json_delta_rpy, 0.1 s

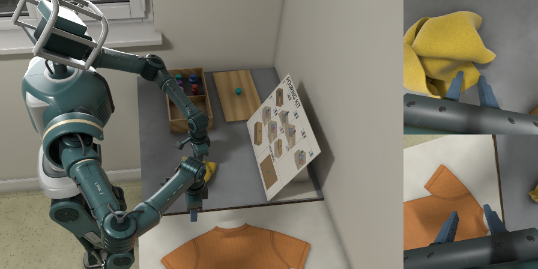R 370 -329 171, -1 0 -100, 9 100 0, 50. L 457 13 13, 0 0 -100, -14 99 0, 30. Base. Camera 206 -1177 1421, 15 68 -72, 98 -20 1

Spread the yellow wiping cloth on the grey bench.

{"left": {"position": {"x": -1.0, "y": -0.2, "z": -0.6}}}
